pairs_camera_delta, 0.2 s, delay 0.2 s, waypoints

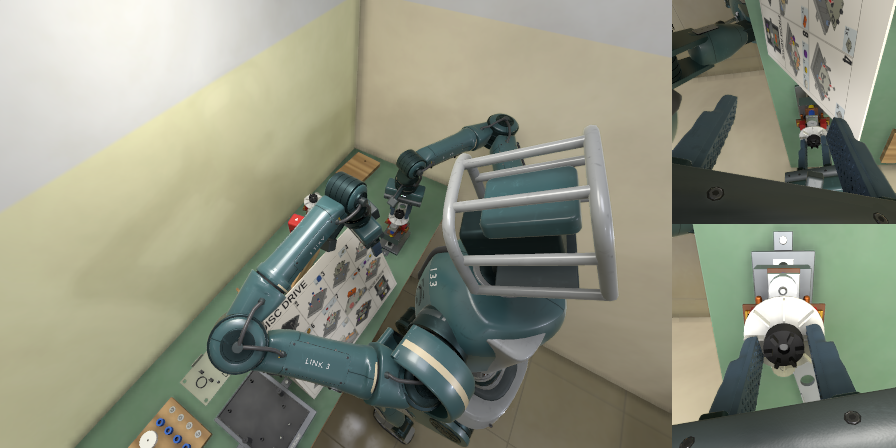R 205 -36 1028, 2 60 80, -94 -27 22, 36. L 71 36 754, 25 44 86, -56 -65 50, 72. Base. Camera 958, -1 -60 -80

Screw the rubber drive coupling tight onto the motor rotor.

R: position x=+0 y=+0 z=+0 rotation rx=-0.8 ry=-29.1 rz=-38.8 | L: position x=+0 y=+0 z=+0 rotation rx=-0.5 ry=-0.7 rz=+0.3 | base forward=+0 left=+0 turn_left=+0.0
